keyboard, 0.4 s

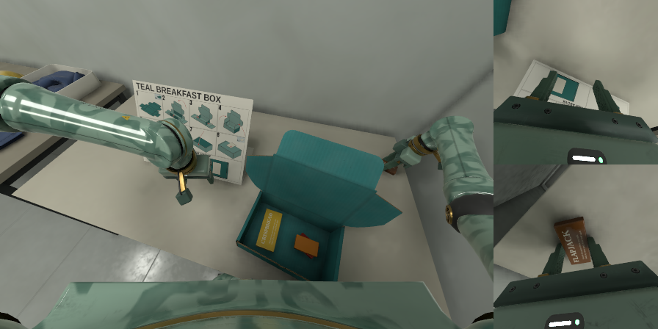R 552 533 384, -15 97 17, -65 3 -76, 44. L -146 424 246, 0 98 20, -100 0 0, 69. Base. Head 0 54. Camera 550, 0 81 58, 100 0 0

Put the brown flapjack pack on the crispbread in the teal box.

R> a6 r41 s2 k1 e10 x8
